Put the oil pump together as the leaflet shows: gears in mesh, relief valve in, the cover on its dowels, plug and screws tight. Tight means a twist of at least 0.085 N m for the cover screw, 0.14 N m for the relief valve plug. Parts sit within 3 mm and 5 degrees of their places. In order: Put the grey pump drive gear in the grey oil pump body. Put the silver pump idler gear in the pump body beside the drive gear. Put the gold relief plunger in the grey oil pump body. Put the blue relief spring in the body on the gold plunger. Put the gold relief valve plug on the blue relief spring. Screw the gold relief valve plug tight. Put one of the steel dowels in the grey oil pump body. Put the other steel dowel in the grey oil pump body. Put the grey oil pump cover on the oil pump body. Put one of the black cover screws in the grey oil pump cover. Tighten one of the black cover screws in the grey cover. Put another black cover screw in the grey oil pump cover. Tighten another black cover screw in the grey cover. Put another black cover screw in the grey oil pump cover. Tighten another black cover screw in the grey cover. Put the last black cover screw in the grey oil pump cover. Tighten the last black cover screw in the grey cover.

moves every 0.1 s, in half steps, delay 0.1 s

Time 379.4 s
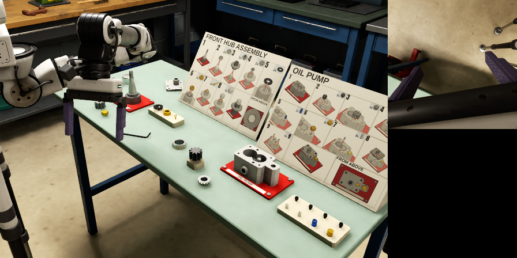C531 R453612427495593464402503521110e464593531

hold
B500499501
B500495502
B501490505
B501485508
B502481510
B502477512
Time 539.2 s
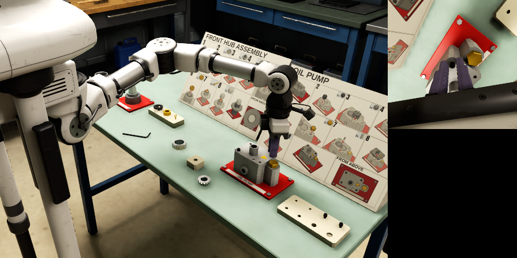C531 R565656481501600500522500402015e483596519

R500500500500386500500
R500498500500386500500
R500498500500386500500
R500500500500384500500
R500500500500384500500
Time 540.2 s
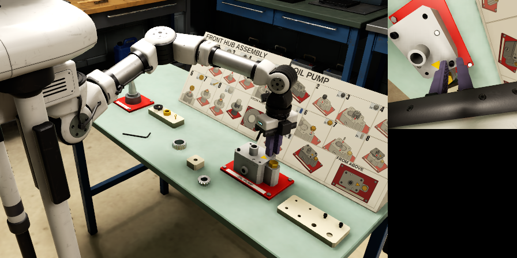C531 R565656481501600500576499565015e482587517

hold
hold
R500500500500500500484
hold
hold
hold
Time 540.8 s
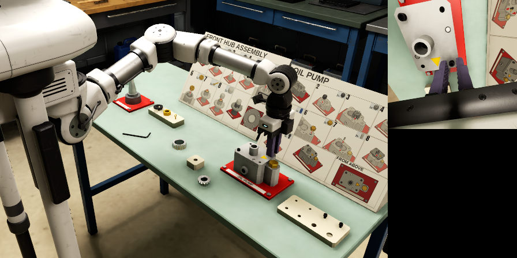C531 R565656481501600500568499573015e482587517

hold
hold
R500500500500526500500
R500500500500570500500
R500500500500602500500
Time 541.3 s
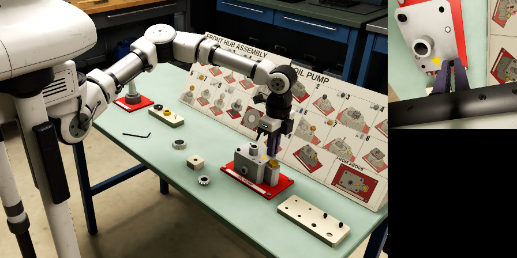C531 R565656481501600500577499563009e483588517

R502500501500612500500
R502500501500614500500
R502500501498614499500
R502500501500614497500
R503500502500614497500
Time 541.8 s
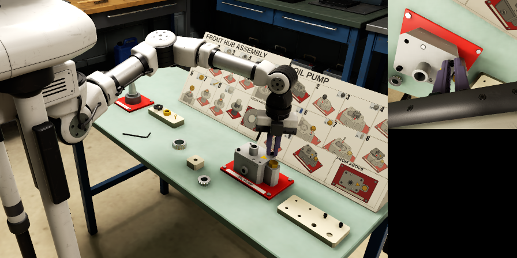C531 R564656481500600500598500478009e483592518

R504500501501614498500
R504500501501614498500
R504500501500614497500
R504500501500614497500
R504500501500614497500
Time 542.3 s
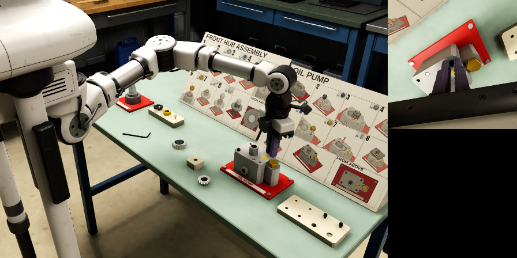C531 R564656481500600500522500402009e483597520

R506500499500614497500
R506500499500616500500
R506500499500616500500
R506500499500614497500
R504500498500614497500
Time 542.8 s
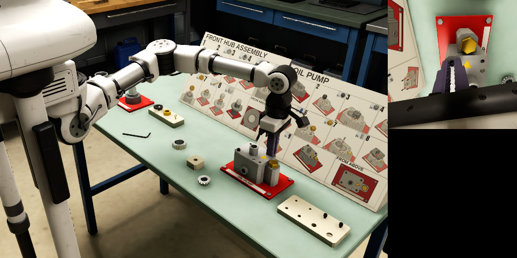C531 R564657481500600500427500431008e483600520

R504500498498614499500
R504500498498614499500
R504500498498614499500
R504500498501616498500e503514500
R502500497501616498500
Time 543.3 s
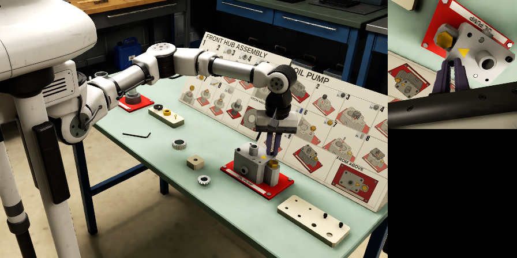C531 R564657482500600500404500527008e483602520

R502500497500614500500
R502500497500614500500
R502500497500614500500
R501500498498616499500
R501500498498616499500
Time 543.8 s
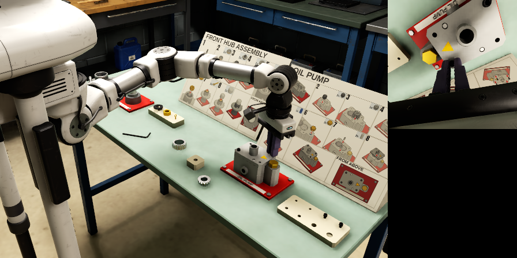C531 R565657481500600500473500596008e483605520

R501500498500590500500
R501498498501546498500
hold
hold
R502498501500500500510
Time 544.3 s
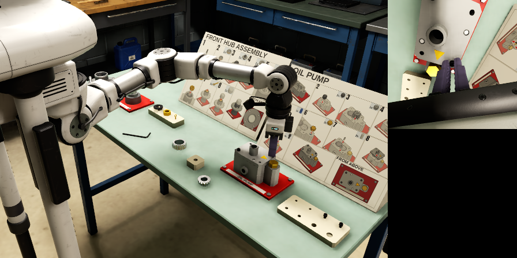C531 R565657481501600500525500597008e483605520

R502498501500500500507
hold
hold
R500500500500492500500
R498502499500454500500
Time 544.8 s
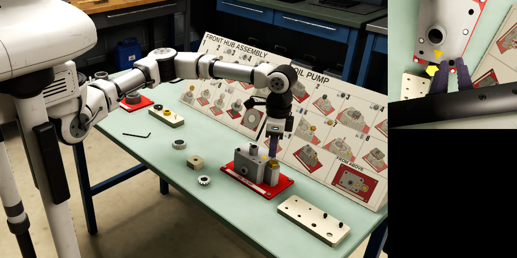C531 R565656481501600500523500597015e483605520

R498502499500412500500
R500500500500390500500
R500500500500386500500e500500500
R500500500500386500500
R500502500497386500500
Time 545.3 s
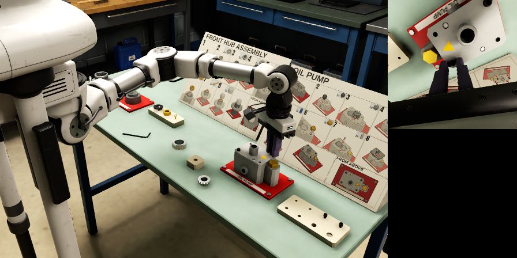C531 R565656481501600500445500584015e483604520

R500500500497384500500
R499500502500384500500
R500500500500386500500
R500500500500386500500
R500500500500386500500
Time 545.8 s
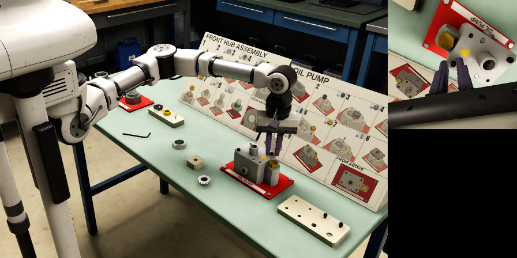C531 R565657481501600500401501486015e483602520

R500500500500386500500
R500500500500386500500
R500500500498386499500
R498500499498386499500
R498500499499386502500
